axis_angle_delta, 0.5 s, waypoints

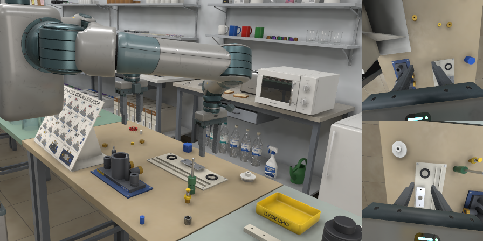R 656 -201 102, 0 0 -100, -100 7 0, 58. L 502 100 183, 0 0 -100, 100 0 0, 61. Base. Camera -276 -1027 590, 66 70 -28, 74 -67 5

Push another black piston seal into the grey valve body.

right position: -0.4 11.8 0.1; rotation: 0.00 0.00 -1.00 40.4
left position: 8.8 10.3 -2.9; rotation: 0.74 0.65 0.18 0.1
base: 0.0 0.0 0.0
